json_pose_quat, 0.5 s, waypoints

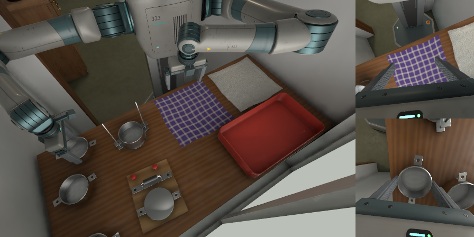R 443 -509 840, -1 0 -100, 99 12 -1, 101. L 319 -7 931, -23 0 -97, 0 100 0, 128. Base. Camera 837 -172 1527, -50 12 -86, 29 96 -3
{"right": {"position": [0.443, -0.509, 0.840], "rotation": [0.001, -0.663, -0.748, 0.004], "gripper": 0.101}, "left": {"position": [0.319, -0.007, 0.931], "rotation": [0.116, -0.001, -0.993, 0.001], "gripper": 0.128}, "base": [0.000, 0.000, 0.000]}

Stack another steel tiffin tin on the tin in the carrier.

{"right": {"position": [0.440, -0.488, 0.956], "rotation": [-0.003, -0.661, -0.750, 0.000], "gripper": 0.091}, "left": {"position": [0.319, -0.006, 0.931]}}
